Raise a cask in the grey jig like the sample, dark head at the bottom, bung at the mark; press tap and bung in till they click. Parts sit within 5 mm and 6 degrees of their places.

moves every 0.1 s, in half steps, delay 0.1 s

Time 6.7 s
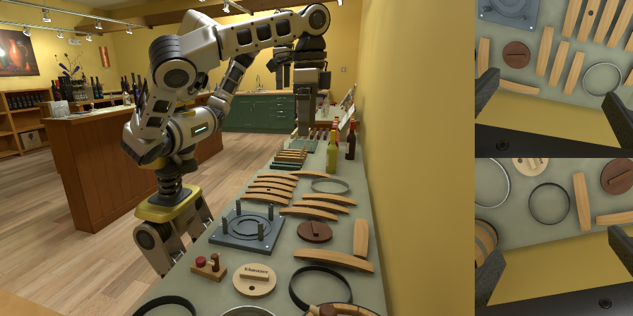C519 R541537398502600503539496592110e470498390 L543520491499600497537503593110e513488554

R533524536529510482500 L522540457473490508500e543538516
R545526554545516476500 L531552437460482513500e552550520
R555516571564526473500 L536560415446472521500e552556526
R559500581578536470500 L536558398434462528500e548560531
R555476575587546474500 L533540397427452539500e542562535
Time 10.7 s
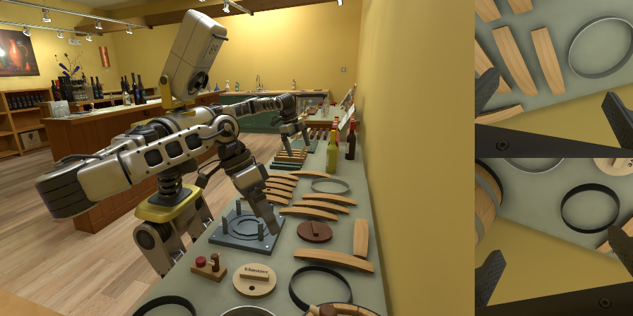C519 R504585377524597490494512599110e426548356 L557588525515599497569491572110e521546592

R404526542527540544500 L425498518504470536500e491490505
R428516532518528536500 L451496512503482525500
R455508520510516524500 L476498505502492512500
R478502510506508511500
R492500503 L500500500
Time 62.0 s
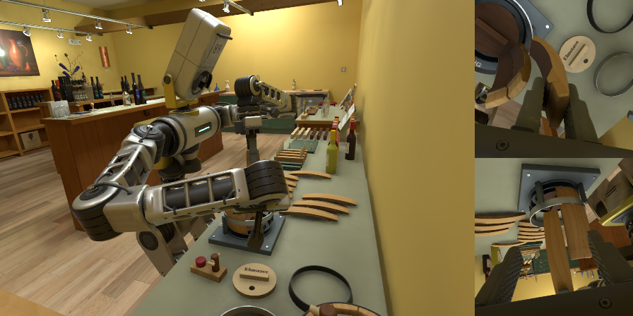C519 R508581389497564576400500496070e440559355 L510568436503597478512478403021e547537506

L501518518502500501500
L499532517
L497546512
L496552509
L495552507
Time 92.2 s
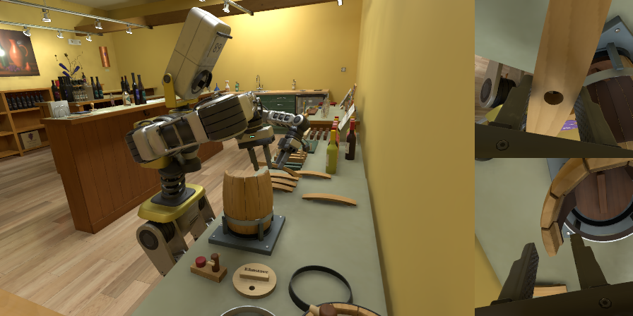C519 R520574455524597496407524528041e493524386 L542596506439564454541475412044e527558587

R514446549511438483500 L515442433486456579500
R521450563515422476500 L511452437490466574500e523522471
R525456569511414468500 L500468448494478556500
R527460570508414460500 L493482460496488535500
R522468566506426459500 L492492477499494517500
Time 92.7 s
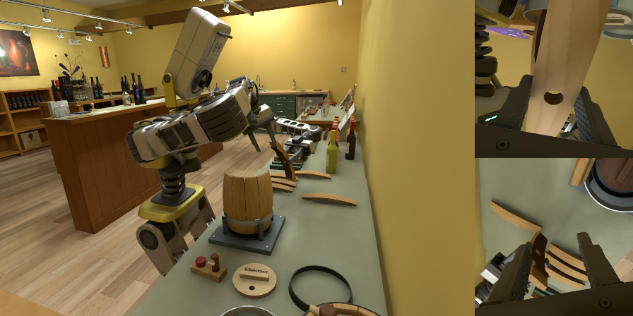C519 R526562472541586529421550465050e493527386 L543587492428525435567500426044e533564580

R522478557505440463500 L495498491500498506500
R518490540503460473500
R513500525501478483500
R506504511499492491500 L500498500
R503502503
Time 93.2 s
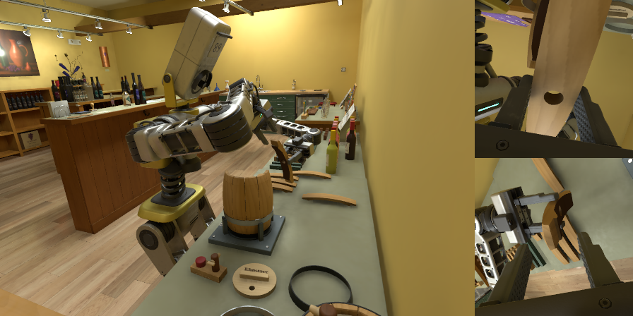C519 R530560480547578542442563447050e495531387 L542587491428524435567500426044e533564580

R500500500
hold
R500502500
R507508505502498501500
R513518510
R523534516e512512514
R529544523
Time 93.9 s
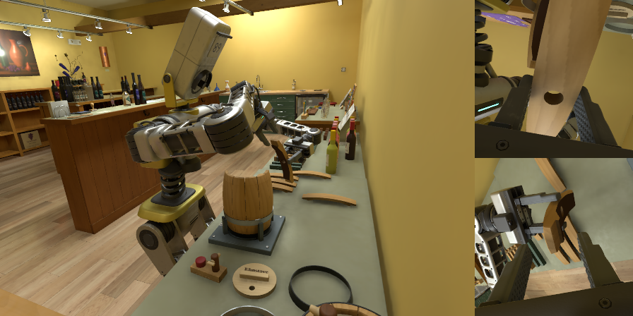C519 R533564482546578543443563448050e497533388 L542587491428524435567500426044e533564579

R527542522
R518532519 L500500500
R510518508
R503506503500500500460
R502502501500500500460
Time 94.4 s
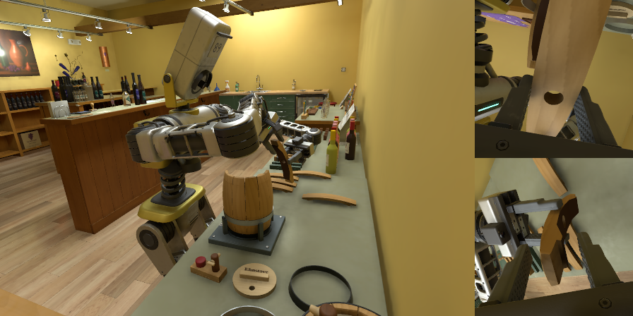C519 R537572486546578543443563447028e500537392 L542587491428524435567500426044e533564579

R500500500500500500471
hold
L500500500500500500526
L500500500
hold
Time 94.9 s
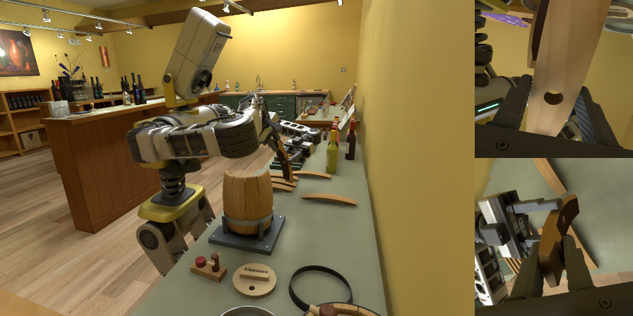C519 R537572486546578543443563447021e500537392 L542587491428524435567500426070e533564580

hold
L502500501
R497500501 L511496511
R493500501497500503500 L521490522
R477492499487492510500 L533484536500500496500
R460486498479480519500 L535480545500502489500
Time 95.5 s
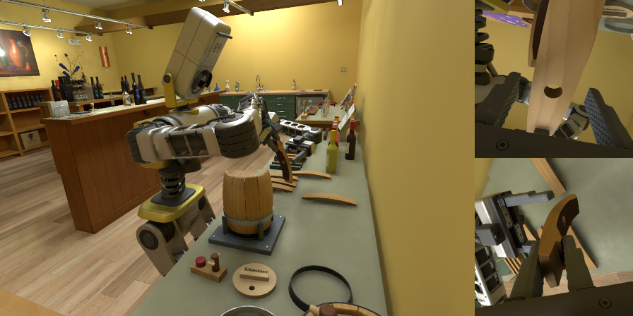C519 R536572486544580541442560446021e500535393 L545586495428524435567500426070e533563580

R437484506474460521500 L518492551503510473500
R417486513469440522500 L496514555504518454500
R404490512469424517500 L483538567507526436500
R399494507472412510500 L477556579511536427500
R399498497477406503500 L477568586514546426500
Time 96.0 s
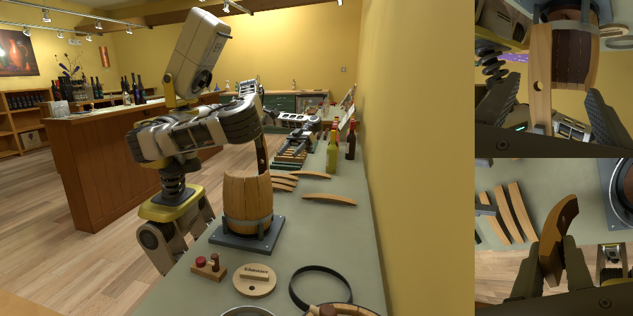C519 R515568488510595530472532410021e503530402 L547589511435555447550479416070e526557588

R401500487484404502500 L478574588517552429484
R405500473491402501500e506518502 L480576589521558435500
R411500465498402499500e502522494 L482578588525562441500
R423500450500404500500e501532483 L484576580527558453500
R439500439500408500500e499536478 L486568570526550463500
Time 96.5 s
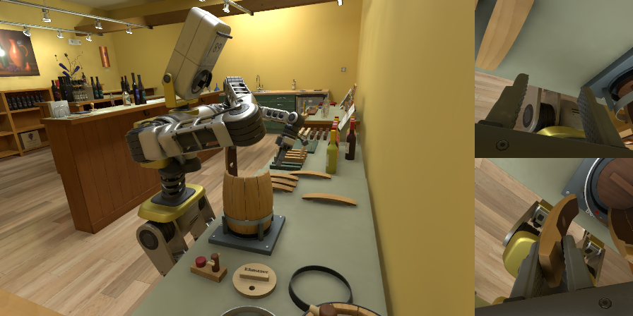C519 R488568480486598517563522425021e505536402 L541612536468594492482486403054e514551597

R467500438500422500500e493526475 L492556551520538474500
R493500449499440502500e487502469 L496542531513524484500
R508500466499464502500e489496476 L498526514508510492500
R511500483500484500500e494500489
L500502500500500500500
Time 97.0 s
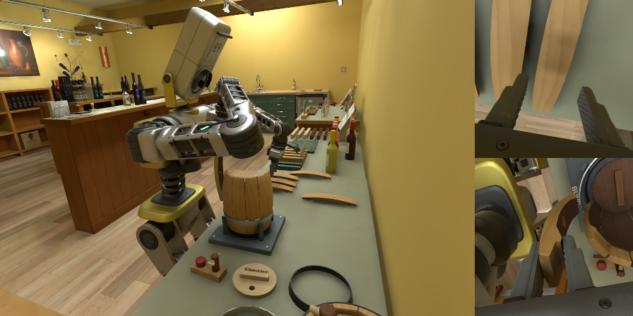C519 R484568469479597509589522461021e502538396 L539621544481598508461500408054e511550598

hold
R502500501
hold
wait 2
R505502498 L497510501
R512506497 L494524504
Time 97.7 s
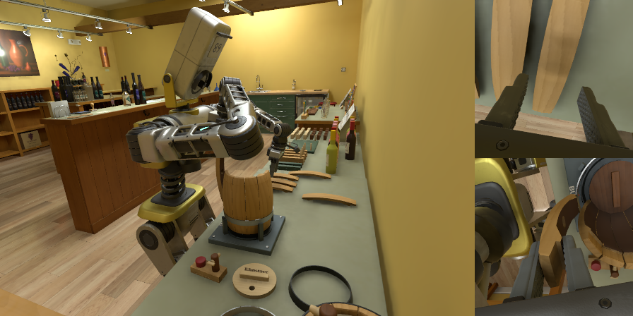C519 R485568469480597509590522462021e502539396 L539621544481598508462500408054e511550598

R516518494 L489544506
R516534494501500498500 L487558505
R511546494 L488558503
R509550495 L491548505
R505550493 L494534504
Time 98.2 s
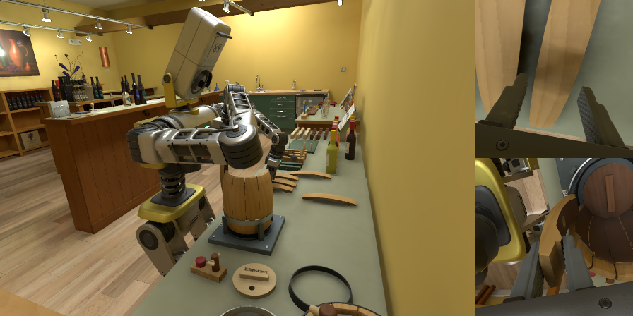C519 R489577467480598509590522462021e501546393 L536634545481598508462500408054e512553598

R503550493 L495522502
R502544494
R502536494e493518491 L500502500500500500460
R502530496e494514493 L500500500500500500460
R502524496501500503500e494514493 L500500500500500500460
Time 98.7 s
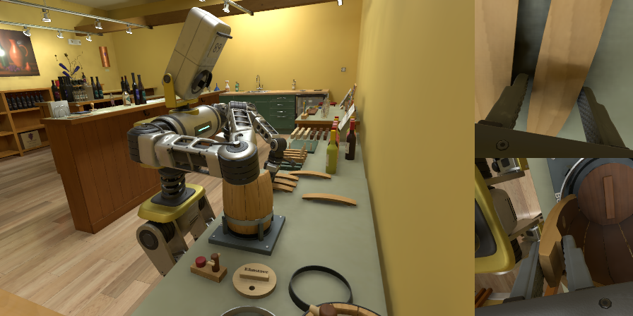C519 R490589465480598509590522462021e500553390 L536638546481598508462500408044e513553597

R501516498 L500500500500500500490
R500512500 L500500500500500500490
L500500500500500500490
R500506500500498500515 L500498500
L501484498
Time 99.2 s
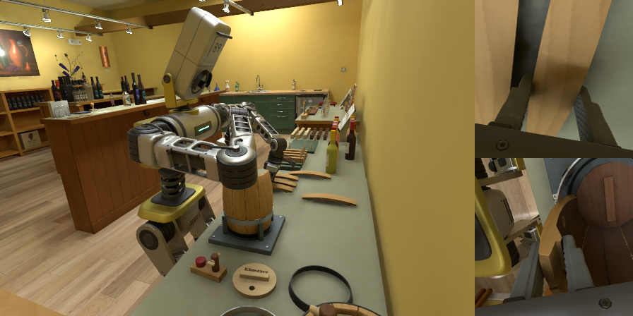C519 R490592465480598509590522463035e499554390 L535638546481598508462500408044e513553597

R498502499 L501468498
L501450498
L503436493499498502500
L508428475495490507500
R502498501 L512422455488480512500
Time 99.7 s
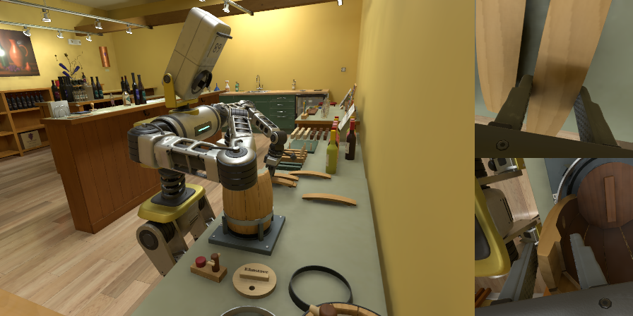C519 R490592465480597509590522463036e499555390 L536624543479598506465498407044e511550599

R504484500 L518420432480462526500
R508466497500502500500 L519418415472446540500
R513442495500504500500 L520424406472440551500e547516472
R517426496501508498500 L517428403475440559500
R525432502500524494500 L515432402479442565500
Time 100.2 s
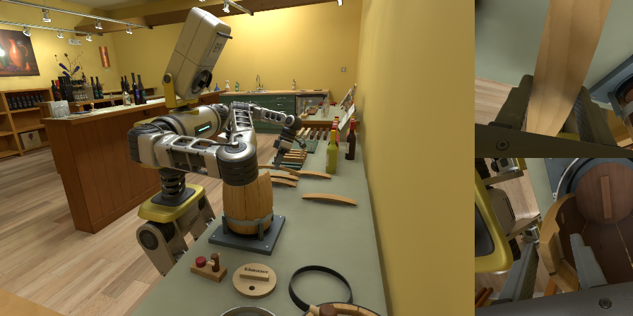C519 R492583464480598510589522461036e500548390 L541605524453584473510475404044e521554592

R533446510501544492500 L514438404482446573500
R543458516504568486500 L512442405485454576500
R552464522509586484500e488454488 L508448410489464573500
R557466524515596485500e485456485 L500460424492474560500
R561468526523600488514e486466487 L494476441496484546500
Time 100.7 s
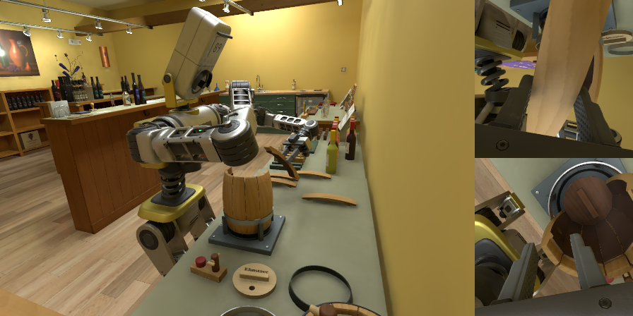C519 R503569468500598520556517419036e497536388 L544589498430538439562490422044e531563581

R562470528529600493500e489476491 L491488464497492527500
R563472526536598496500 L493496482498496510500
R563474526542596498500 L496500494499498502500
R560478527546592500500 L498500499
R555484525545578502500
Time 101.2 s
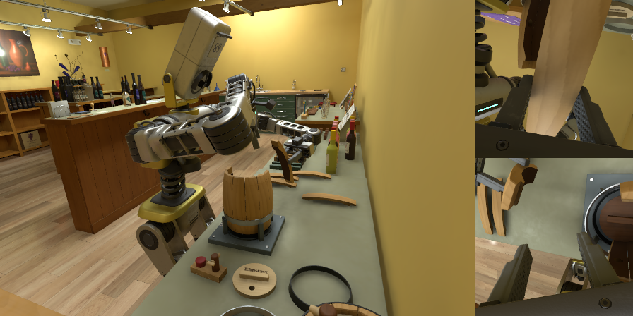C519 R520562475531588536474544414050e495532386 L542587491428524435567500426044e533565580

R545490521540560504500
R532496516529540504500
R521502511517524501500
R510504507508510501500
hold
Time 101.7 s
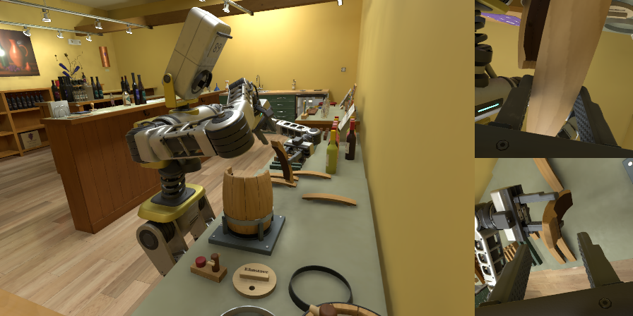C519 R530560480546578542442563448050e496535387 L542587491428524435567500426044e532565580

R500500500500500500500
hold
hold
R505508504
R513520510
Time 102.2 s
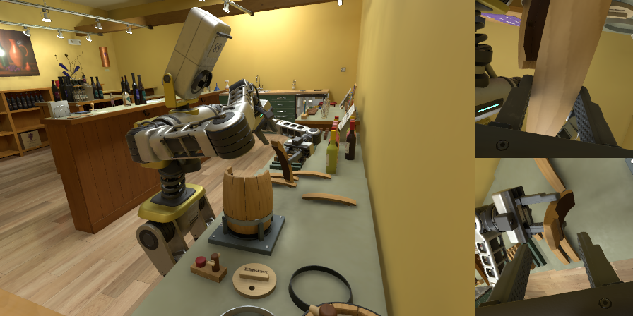C519 R531562481546578542442563448050e497535387 L542587491428524435567500426044e532565580

R523536518
R529546525
R527544524
R520532519
R511518511
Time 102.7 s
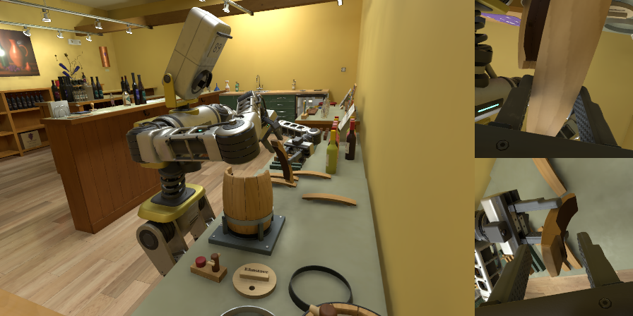C519 R537572486546578542442563448050e501541392 L542587491428524435567500426044e532565580

R505508504500500500460
R502502501500500500460
R500500500500500500460
hold
L500500500500500500526
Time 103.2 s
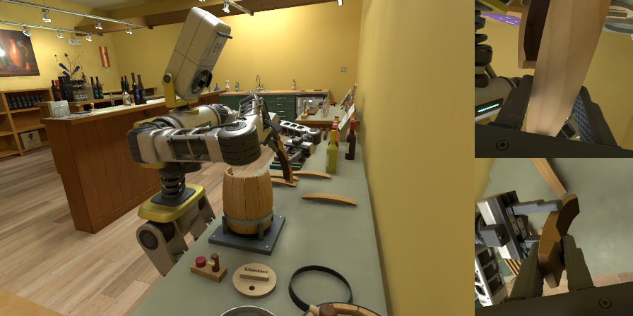C519 R537572486546578542442563447021e501541393 L542587491428524435567500426044e532565580

hold
hold
hold
L502500501
R498498499 L511496509
R495496496497502503500 L522490520
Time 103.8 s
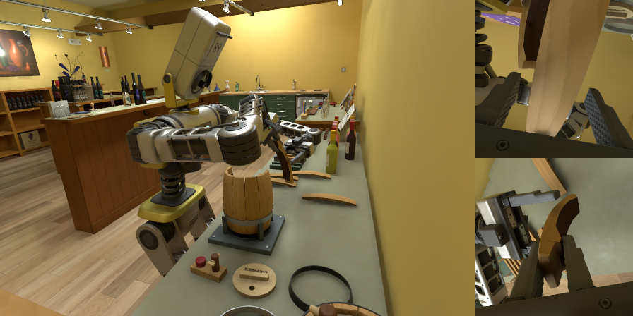C519 R537572486546578542442563447021e501541393 L543587492428524435567500426070e533565580

R493490480491510511500 L537482531500500496500
R493484460483520521500 L547480537500502489500
R495482435477538534500 L551494528502508470500e517484485
R495484420476554542500e493446510 L554514516504514450500e522480479
R489490417482562538500 L563538511506522429500e523482475
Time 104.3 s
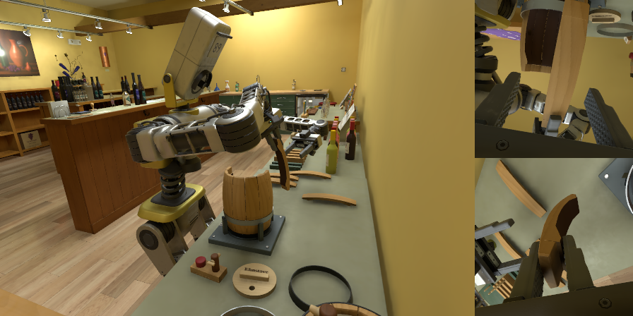C519 R535569473533593518417537459021e500531395 L556585500432540439562486422070e536561577

R482496429488560529500 L573556511510532415500e527488468
R474498454492542518500 L581568514515542413500e529488462
R470500479497522507500 L586572517518548416497e526488463
R478500495500510500500 L586576517523552421500e524492464
R491500501 L586578517527556425500e517496470
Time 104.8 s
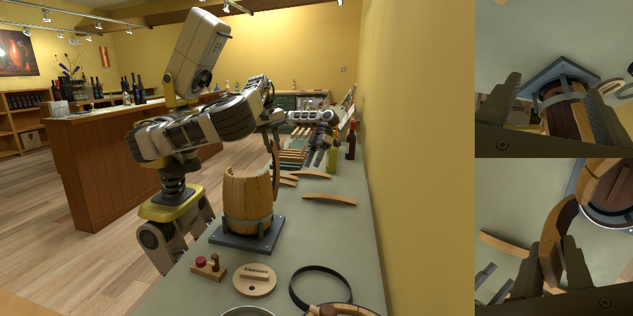C519 R529568463522597503403522488021e498527393 L577603504465588469506470405067e542558568

L579576518531554437500
L567570515531548448500
L548560509524536464500
L530546506516522478500
L514528504508510490500
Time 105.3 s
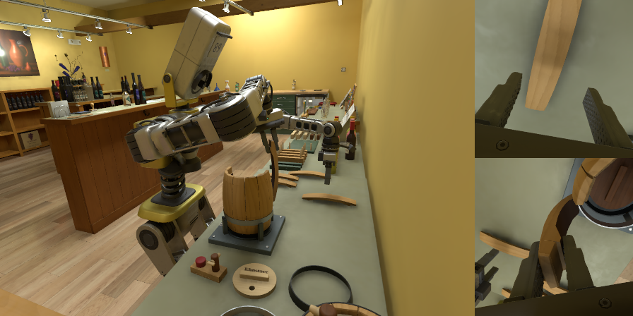C519 R529568463522597503403523488021e498527393 L594620507499600500461499408067e545560561

hold
L501502498501500498500
hold
hold
hold
R494500498 L500510500
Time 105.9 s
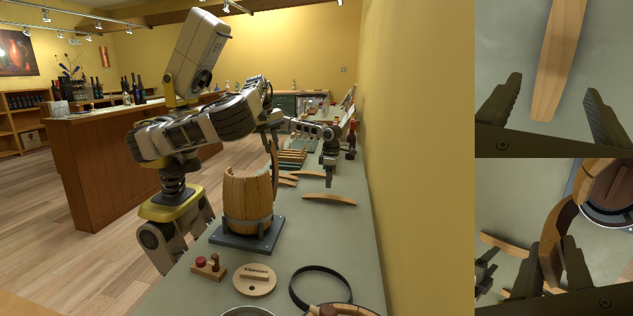C519 R529568463522597503403523488021e498527393 L594621507500600501460500408067e546560560

R487504495 L502524501
R483518495 L502546501
R482534497 L502560501
R486546496499500502500 L501560498
R491550496 L500550500
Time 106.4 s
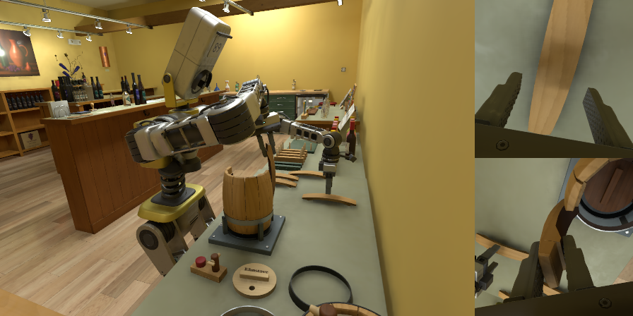C519 R525575462522597503403522488021e498530391 L594633507500600500461500408067e545565558

R493552495 L500536500
R495548496 L500522500
R496544494
R496538494 L500502500500500500460
R497530497 L500500500500500500460
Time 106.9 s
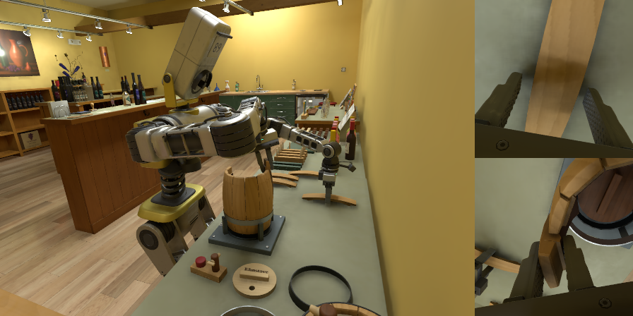C519 R524588461522598503403522488021e498537388 L594638507500600500460500408055e545568557

R498524499 L500500500500500500460
R498516499 L500500500500500500490
R498510499 L500500500500500500490
R501506498501502498500 L500500500500500500490
R501502498501502498515 L500498500
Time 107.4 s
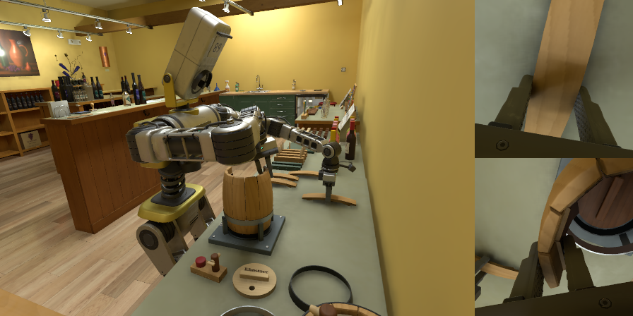C519 R523592460522597503403522488021e498540388 L594638507500600500460500408044e545568557

L500484500
L500466500
L498448499
L492438499497498501500e502470516
L476426494493492506500
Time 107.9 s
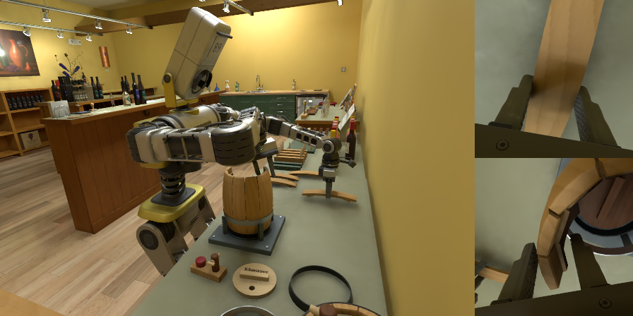C519 R523592460523597503403523489036e498540388 L594630507500600500461500408044e545563560

R500496500 L456418492489480517500
R496484500 L435414485480464531500
R492468499 L417414480472448545500
R487442499500498500500 L408418476471440557500
R488422503501494498500e491452501 L404424475474438567500e477494538
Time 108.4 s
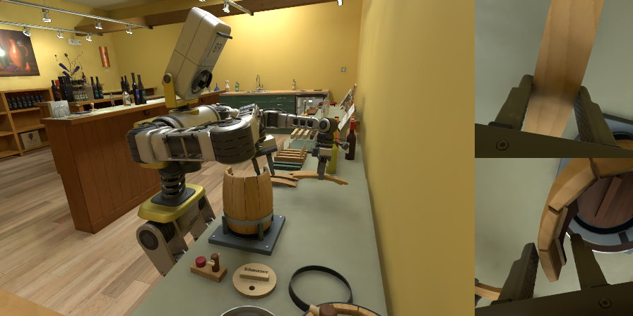C519 R522585460523597503403523488036e497536387 L575606503473593476501475403044e541559569

R496420516506484492500 L403430472480440574500
R506426531513470486514 L403434472484444578500
R518432549518452473500 L406444471490452580500
R527436564521440461500 L415452471494460576500
R528450566520444458500 L430468470497474559500
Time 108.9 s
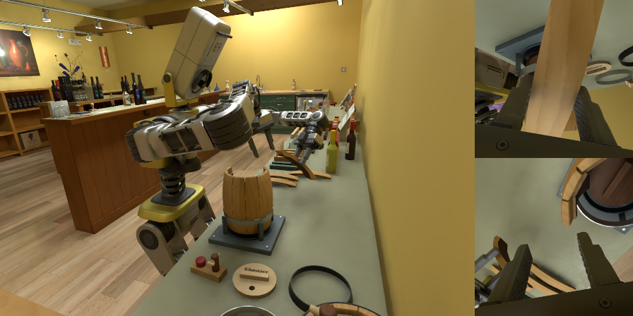C519 R524566468535591521415540465050e495531387 L552591496441561447557484419044e534560579

R527464559516454463500 L448482474498484540500
R522484542509468473500 L470494483499492523500
R515496526505484483500 L486500492
R508502512503494493500
hold
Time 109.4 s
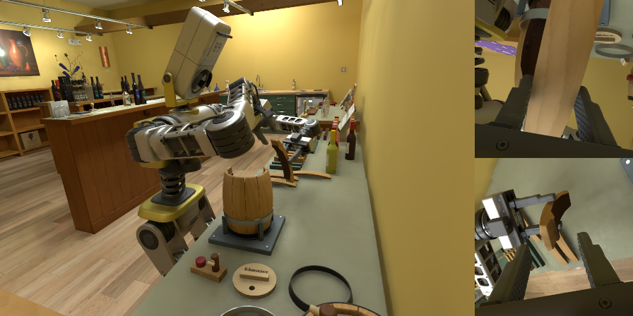C519 R530560480547578542443563447050e497535387 L542588492433544440567500426044e533562580

L500500500
hold
R500502500
R507510505
R512520512
R522534520
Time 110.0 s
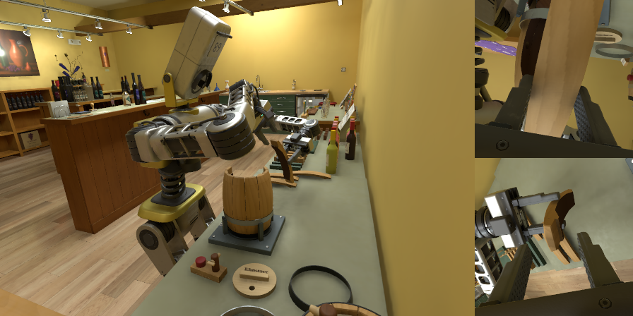C519 R531562481546578542443563448050e498536388 L542588491433544440567500426044e533562580

R529546525
R527544524
R521532517
R511518509
R503508503498500499460
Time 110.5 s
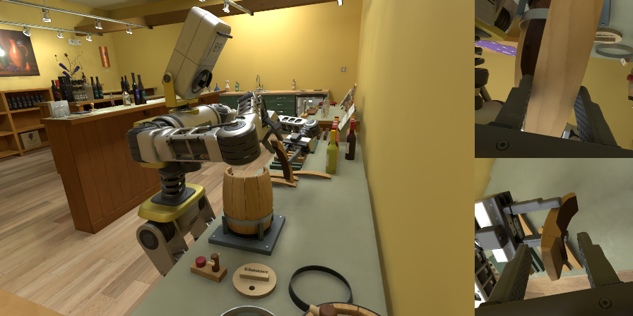C519 R537571486546578542442563448050e501542393 L542588492433544440567500426044e533562580

R499502502500500500460
R500500500500502500460
R500500500501500498479
L500500500500498500526
R500498500500500500500
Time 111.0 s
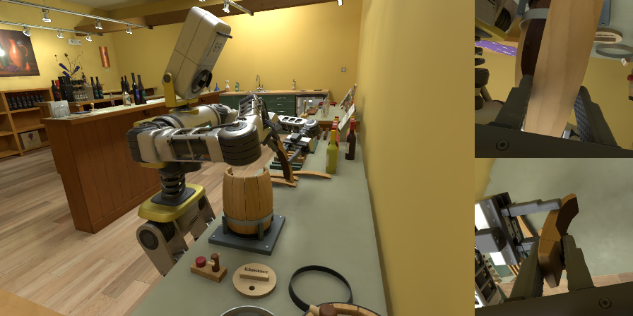C519 R537572487547578542443563447021e501542393 L542588492434544440567500426044e533562580

R503498499 L497500501
hold
L502498501
R496498498 L511492509
R493496497498498504500 L520486519e501488503
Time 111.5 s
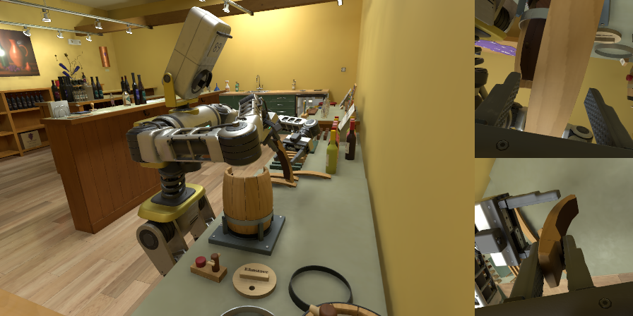C519 R537572487547578542443563447021e501541393 L543587492434544439568500426070e533562580

R478490495488492512500 L531476535499502497500e500484504
R460486496478482521500 L534470547501506492500e500482504
R436484503470460524500 L525486558502514479500
R416484508467440523500 L515512567503524467500
R406490508466424518500 L508540584506538455500
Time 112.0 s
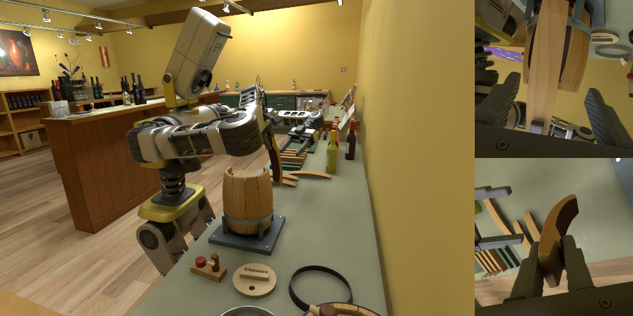C519 R526569486525591534448542426021e503534399 L550583504435552445561493421070e532557583

R400496506469414513500 L506560598508548449500
R400498499481406505500 L508572605510556450500
R404498492491404501500e506510511 L509576608511560453490
R415500479497408501500e503516499 L509578608514562461500
R431500469500418500500 L508580605516564468500
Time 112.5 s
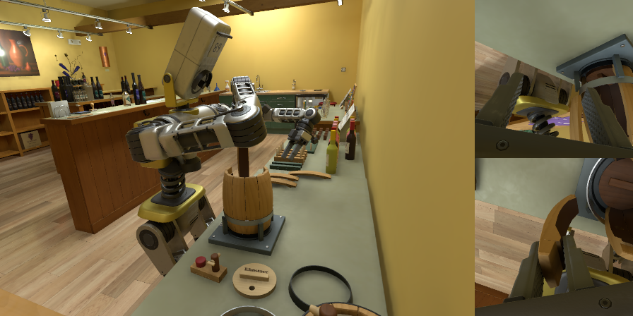C519 R500568486495597522522522405021e505535405 L552600531446582480511483402060e525555589

R462502460500438500500 L509580597515562474500
R490500461500458500500 L510574585517556481500
R501500477500478500500 L508562564514542487500
R504500491 L504548541509526493500
L502528520504514495500
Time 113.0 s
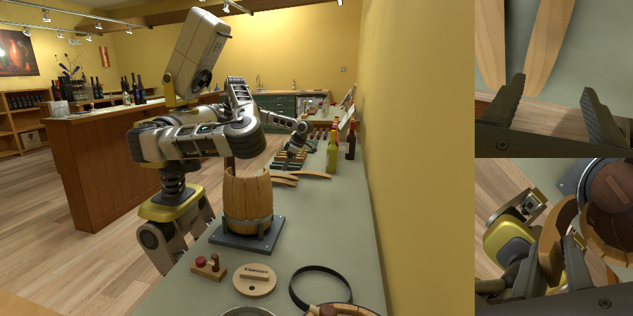C519 R493568478487597518559522423021e505540401 L554620553461591514462498407060e522556591

L501512507
hold
hold
R504502495 L496510500
R508506490 L490522504
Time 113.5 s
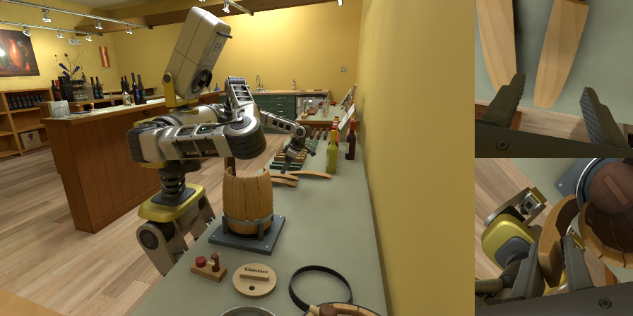C519 R493568478487597518559522423021e504540400 L555622555463591517459500409060e521557592

R513518486500502500500 L484540508
R513532486 L478554510
R509544489 L476554510
R503552493 L481546509
R500552494 L487532505
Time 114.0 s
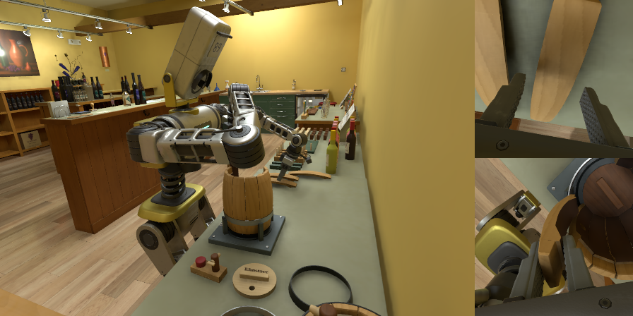C519 R496576475487597518559522422021e503547396 L550634557463591517459500409060e520558593

R499550493 L492520503
R499544493 L496510500
R500536496 L498504499500500500460
R500530496 L500500500500500500460
R499524497 L502500501500500500460
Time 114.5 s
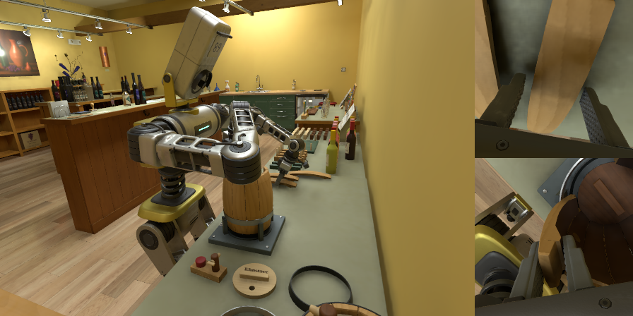C519 R496589473487598518559522422021e501554393 L548638558463591517459500409060e519559593

R501516498
R500510500
R500506500
R500502500500500500515 L500496500500500500460
L500484500500500500490
